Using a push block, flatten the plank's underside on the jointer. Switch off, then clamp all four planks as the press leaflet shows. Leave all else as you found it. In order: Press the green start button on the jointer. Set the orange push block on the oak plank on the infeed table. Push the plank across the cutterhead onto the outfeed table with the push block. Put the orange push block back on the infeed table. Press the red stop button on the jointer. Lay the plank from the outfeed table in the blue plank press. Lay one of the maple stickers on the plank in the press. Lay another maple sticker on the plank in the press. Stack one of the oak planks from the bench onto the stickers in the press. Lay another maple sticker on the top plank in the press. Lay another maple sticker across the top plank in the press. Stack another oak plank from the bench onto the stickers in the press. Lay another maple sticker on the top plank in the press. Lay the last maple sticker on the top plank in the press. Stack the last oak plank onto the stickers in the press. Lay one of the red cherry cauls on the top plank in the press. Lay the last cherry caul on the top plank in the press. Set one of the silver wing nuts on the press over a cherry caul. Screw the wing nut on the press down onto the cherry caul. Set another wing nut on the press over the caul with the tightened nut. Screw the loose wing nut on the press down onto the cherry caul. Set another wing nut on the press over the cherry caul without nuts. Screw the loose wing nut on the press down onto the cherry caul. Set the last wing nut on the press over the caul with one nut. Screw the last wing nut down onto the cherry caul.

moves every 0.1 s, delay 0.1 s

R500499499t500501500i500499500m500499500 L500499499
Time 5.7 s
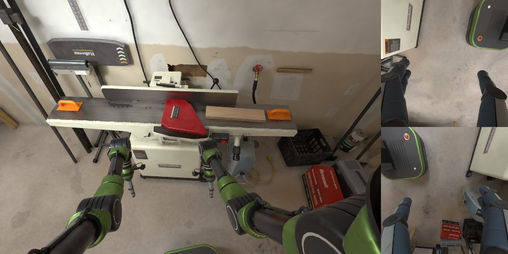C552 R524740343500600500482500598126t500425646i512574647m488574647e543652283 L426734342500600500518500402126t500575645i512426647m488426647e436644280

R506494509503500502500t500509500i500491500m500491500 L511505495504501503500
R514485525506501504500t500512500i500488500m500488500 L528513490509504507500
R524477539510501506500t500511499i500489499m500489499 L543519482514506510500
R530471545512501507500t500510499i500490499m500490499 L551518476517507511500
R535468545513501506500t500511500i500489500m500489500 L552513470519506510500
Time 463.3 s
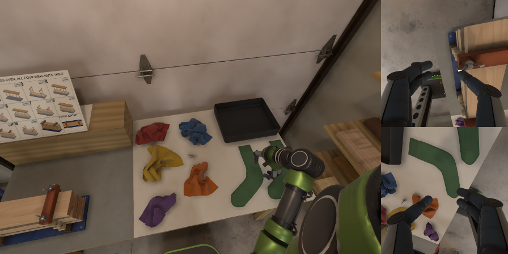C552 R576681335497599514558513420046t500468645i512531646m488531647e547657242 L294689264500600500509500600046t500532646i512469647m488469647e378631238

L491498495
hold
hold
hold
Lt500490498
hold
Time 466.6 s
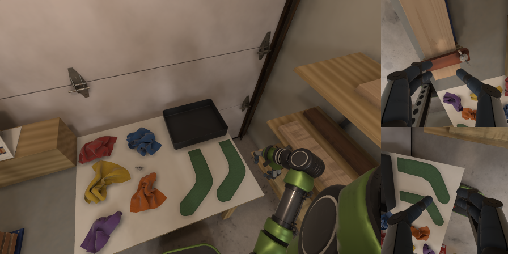C552 R576681335497599514558513420046t500468645i512531646m488531647e551657243 L297679265500600500507500600046t500532646i512469647m488469647e385633240

B504446478
B503453481
B502461484
B502471488
B502482492
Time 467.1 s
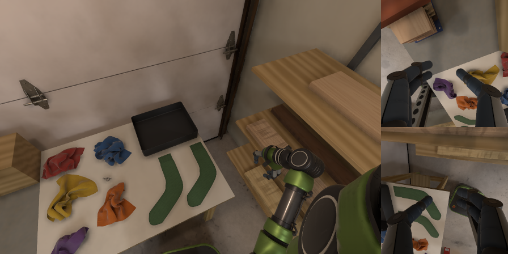C552 R575681335497599514558513420046t500468645i512531646m488531647e547657243 L296678265499600500507500600046t500532646i512469647m488469647e381633239

B501492497
hold
hold
hold
hold
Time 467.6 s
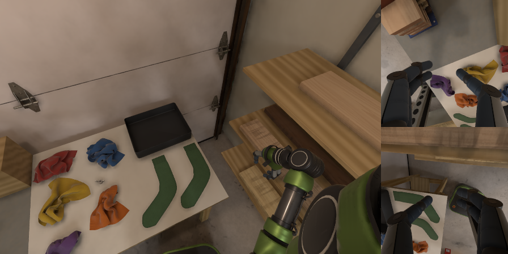C552 R576681335498599514558513420046t500468645i512531646m488531647e548657243 L297679265500600500507500600046t500532646i512469647m488469647e382633239

hold
hold
hold
hold
hold
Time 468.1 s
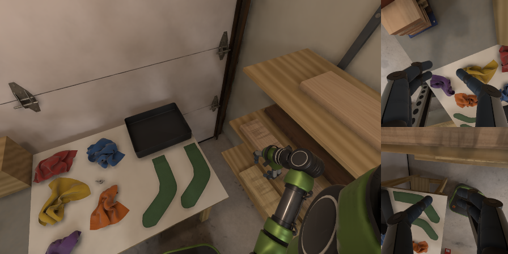C552 R576681335497599514558513420046t500468645i512531646m488531647e547657243 L296678265500600500507500600046t500532646i512469647m488469647e380633239

L508509517499498499500t500495500i500505500m500506500
L518518536499497499500
L526525552498496499500t500495500i500505500m500506500
L530528557498496499500i500502500m500502500
L533528557498495499500t500494498i500505499m500505498
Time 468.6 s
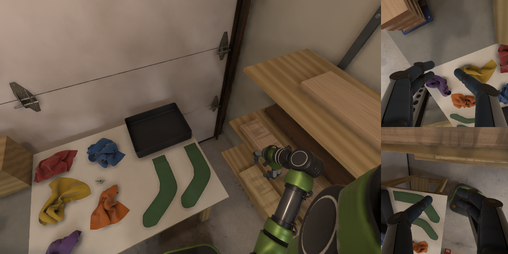C552 R576681335497599514558513420046t500468645i512531646m488531647e547657243 L303685278501600498504502600035t500526645i512474647m488475647e386637244

L535529555498495499500t500499500i500501500m500501500
L537529553498495499500t500501500i500501500
L539529552
L542528551499496500500
L544528549499496500500
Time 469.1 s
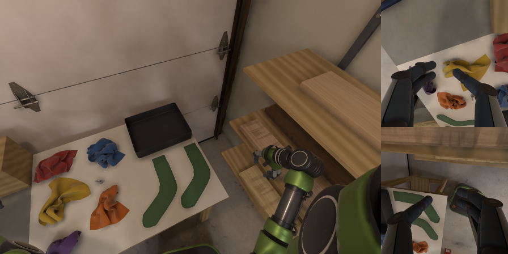C552 R576681335497599514558513420046t500468645i512531646m488531647e547657243 L315696298503600495498505600033t500525645i512476646m488476647e396642252

L546527548499496500500
L548527546500496500500
L550527544500496501500
L552527541
L554526539501497501500
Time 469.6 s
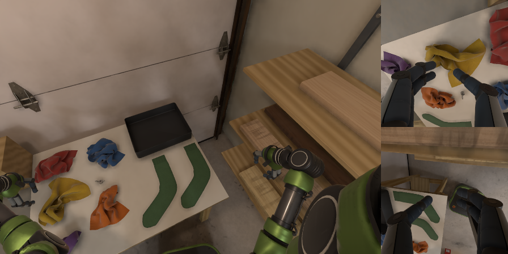C552 R576681335497599514558513420046t500468645i512531646m488531647e547657243 L333707316503600494493506600033t500526645i512476646m488476647e407647256

L555525537501497501500
L557525535502497501500
L559525533502498501500
L560524531503498501500
L562524528503498501500
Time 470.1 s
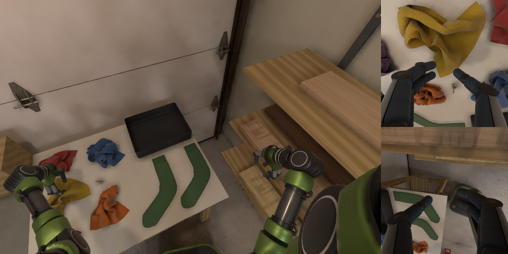C552 R576681335497599514558513420046t500468645i512531646m488531647e547657243 L355718331502600495489505599033t500526645i512476646m488476647e419651257

L563524525504498501500
L561522522504499501500
L545515515
L526508508502500501500
hold
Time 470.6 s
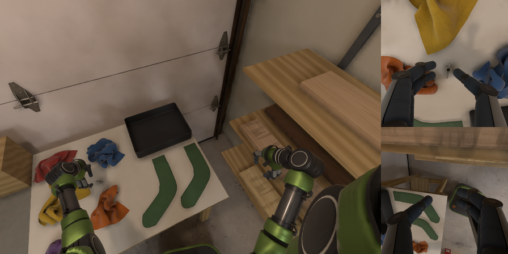C552 R576681335497599514558513420046t500468645i512531646m488531647e547657243 L377726340500600499487501599033t500526645i512476646m488476647e428654254

hold
hold
hold
hold
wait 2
L499500499
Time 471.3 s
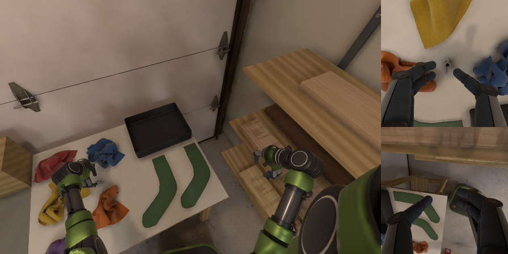C552 R576681335497599514558513420046t500468645i512531646m488531647e547657243 L378727341500600500487500599033t500526645i512476646m488476647e429654254

hold
hold
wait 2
L506506504500504500500
L510512509500508500500
L510512509500508500500
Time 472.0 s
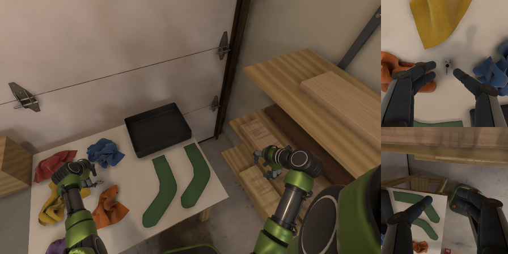C552 R576681335497599514558513420046t500468645i512531646m488531647e547657243 L379728341500600500489500599033t500526645i512476646m488476647e428654255

L507508506
L503509502
L501512500
L500517499
L500519499
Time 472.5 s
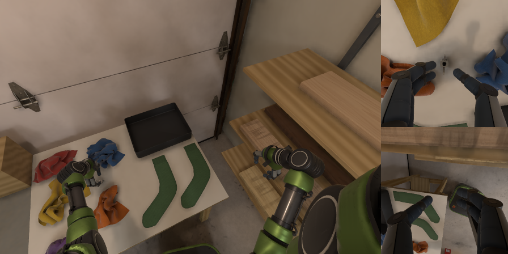C552 R576681335497599514558513420046t500468645i512531646m488531647e547657243 L381733344500600500495500600033t500526645i512476646m488476647e427653257

L500520499
L500519499
L500514499
hold
hold
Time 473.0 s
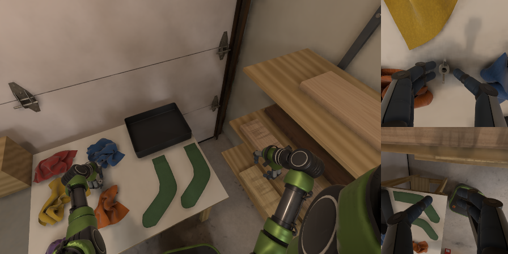C552 R576681335497599514558513420046t500468645i512531646m488531647e547657243 L381740344500600500495500600033t500526645i512476646m488476647e426652259

hold
hold
Lm500499500
Lt500497500i500504500m500504500
Lt500496500m500505500
Li500504500
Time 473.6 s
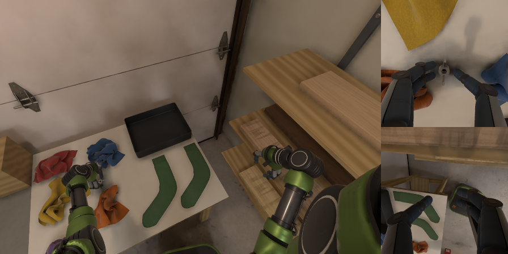C552 R576681335497599514558513420046t500468645i512531646m488531647e547657243 L380740344500600500495500600029t500524645i512478646m488477647e426652259

Lt500496500i500504500m500505500
Lt500496500i500504500m500505500
Lt500496500i500504500m500505500
Lt500496500i500504500m500505500
Lt500496500i500504500m500505500
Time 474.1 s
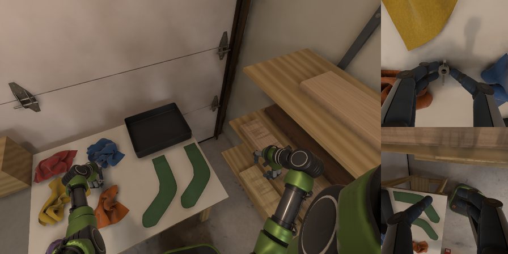C552 R576681335497599514558513420046t500468645i512531646m488531647e547657243 L380740344500600500495500600019t500519645i512483646m488483646e426652259

Lt500496500i500504500m500505500
Lt500501500i500505500m500505500
Lt500499500i500501500m500501500
Lt500495498i500503498m500503498
Lt500489496i500506497m500506497
Lt500486495i500509497m500508497
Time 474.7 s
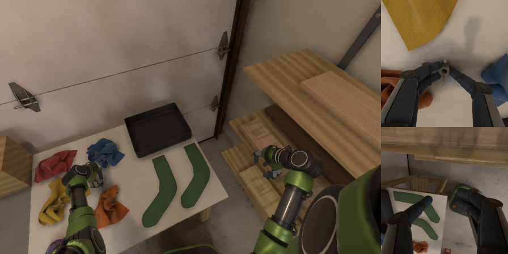C552 R576681335497599514558513420046t500468645i512531646m488531647e547657243 L380740344500600500495500600013t500517645i512486646m488487646e426652259

Lm500508497
Lt500489496i500509497
hold
hold
L499480501
L497459503
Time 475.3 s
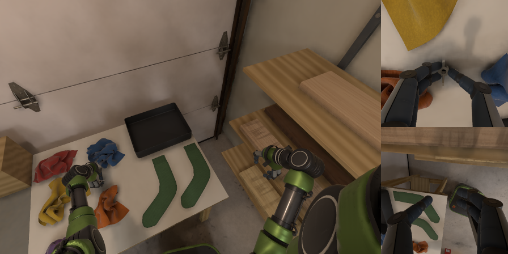C552 R576681335497599514558513420046t500468645i512531646m488531647e547657243 L381740344500600500495500600011t500515644i512487646m488488646e426652259

L492441507501499500500
L487434509501498500500
L483433509500497500500
L479434509500497500500
L477435509500496500500
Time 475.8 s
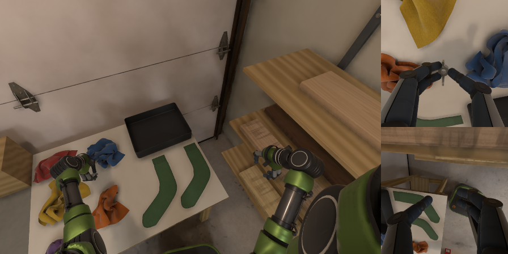C552 R576681335497599514558513420046t500468645i512531646m488531647e547657243 L375715347500600501492499600011t500515644i512486646m488488646e426652258

L475435508500495500500
L474435506499495500500
L473435505499494500500
L474435504499494500500
L475438503500494500500
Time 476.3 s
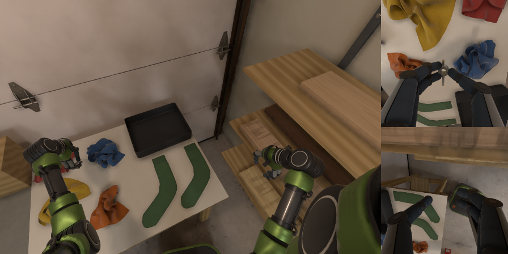C552 R576681335497599514558513420046t500468645i512531646m488531647e547657243 L366693350500600500486500599011t500515644i512486646m488488646e419649264

L482455501
L490474500
hold
hold
hold
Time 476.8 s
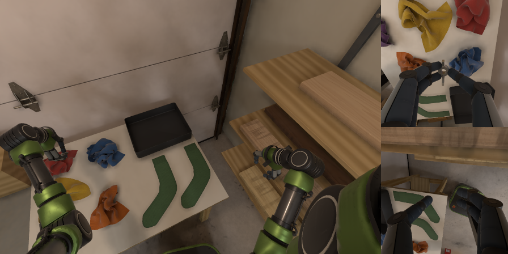C552 R576681335497599514558513420046t500468645i512531646m488531647e547657242 L361679351500600500482500598011t500515644i512486646m488488646e416646268

hold
hold
Lt500490496i500510496 B498505501
B494515504
L499499498 B490526507
B486536509
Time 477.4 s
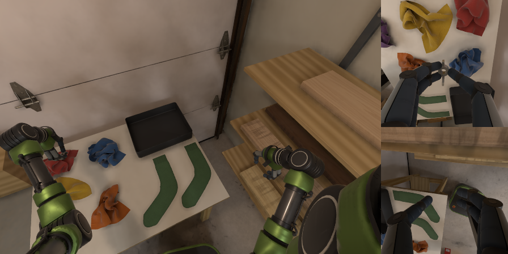C552 R575682334497599513558513420046t500468645i512531646m488531647e543657240 L360678350499600500482500598011t500515644i512486646m488488646e411646265

B483544511
B479552513
B477557514
B476560515
B476561516
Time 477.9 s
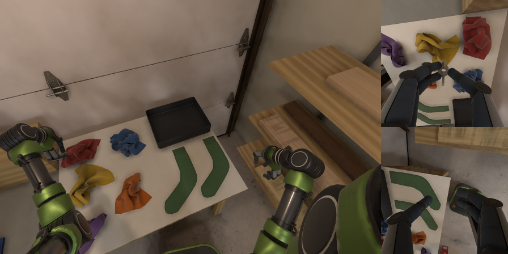C552 R576681335497599514558513420046t500468645i512531646m488531647e547657242 L361679351500600500482500598011t500515644i512486646m488488646e416646268

B475561516
B476559515
B478555514
B481550513
B483543511
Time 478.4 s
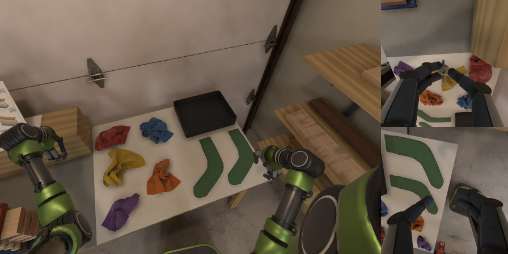C552 R576681335498599514558513420046t500468645i512531646m488531647e548657243 L361679351500600500482500598011t500515644i512486646m488488646e417646269

B487534509
B491523506
B495513503
B497506502
B498508502
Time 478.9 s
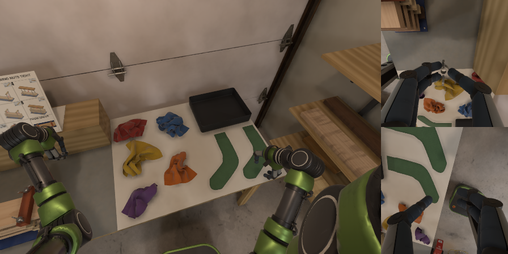C552 R577681335498599514558513419046t500468645i512531646m488531647e549657244 L362679351500600500482500598011t500515644i512486646m488488646e417646269

B496517504
B494528507
B491538509
B489546511
B487553513
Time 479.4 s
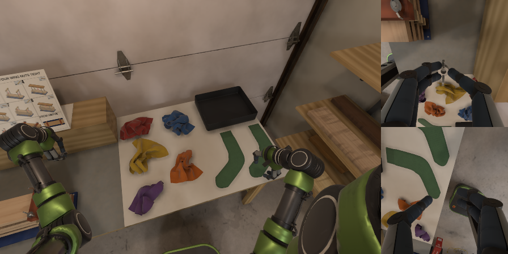C552 R574681334497599514558513420046t500468645i512531646m488531647e542657240 L359679350499600500482500598011t500515644i512486646m488488646e411646265

B486557514
B485560515
B484561515
B484561515
B485560515
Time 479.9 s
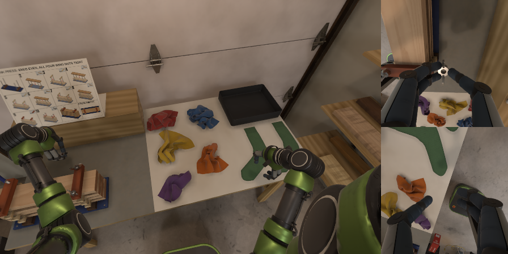C552 R576681335497599514558513420046t500468645i512531646m488531647e544657241 L361679350500600500482500598011t500515644i512486646m488488646e412646266

B486557515
Li500511495 B487552513
B489546511
B491538509
B493529508
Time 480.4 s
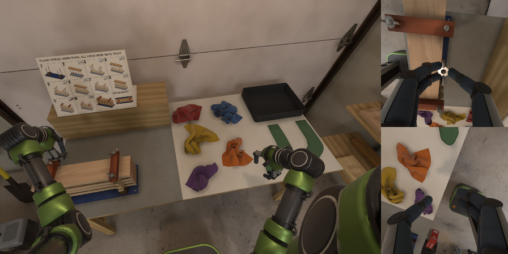C552 R577681335498599514558513420046t500468645i512531646m488531647e549657243 L361679351500600500482500598011t500515644i512487646m488488646e417646269

B495519505
B498510502
hold
hold
hold
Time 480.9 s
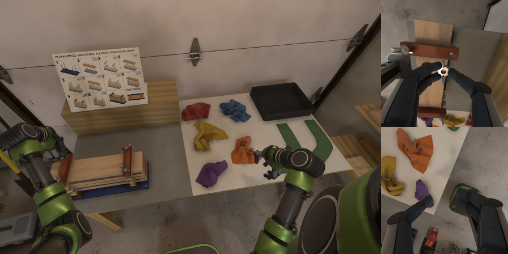C552 R576681335497599514558513419046t500468645i512531646m488531647e547657243 L361679351500600500482500598011t500515644i512487646m488488646e416646268

hold
hold
hold
hold
hold
